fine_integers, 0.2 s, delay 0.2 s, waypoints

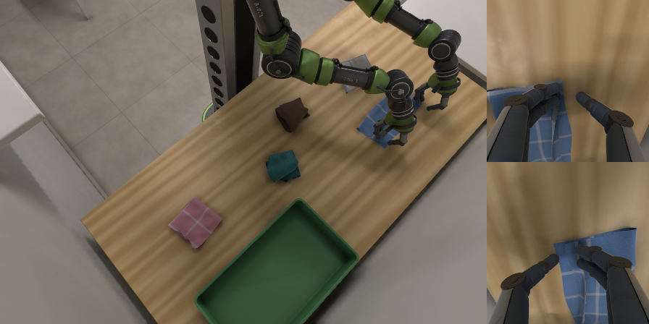R 582 -18 805, 8 -2 -100, -98 18 -9, 25, tips 0 -22 145, 12 20 147, -12 20 146. L 626 194 805, 9 -2 -100, 96 -25 9, 24, tips 0 21 146, 12 -20 147, -12 -20 147. Base. Camera 454 -661 1750, -20 26 -94, 78 63 1
58200,-1761,80550,-19779,23697,-1055,2455,0,-2172,14530,1152,1971,14663,-1151,2016,14623,62637,19443,80476,24242,18811,881,2370,0,2087,14574,1151,-1994,14677,-1151,-1991,14653,0,0,0

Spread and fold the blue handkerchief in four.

60130,-2126,80570,-19800,23775,-926,2441,0,-2203,14522,1152,1958,14668,-1151,1985,14613,64614,19196,80562,24313,18865,763,2428,0,2112,14581,1151,-2025,14686,-1151,-2040,14663,19,17,-7
